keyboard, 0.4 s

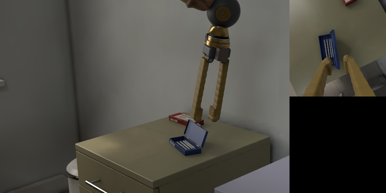R 164 440 1419, -17 98 10, 94 13 30, 34. Camera 555, -1 25 97, 100 5 0

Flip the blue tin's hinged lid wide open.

> r56 s1 z42
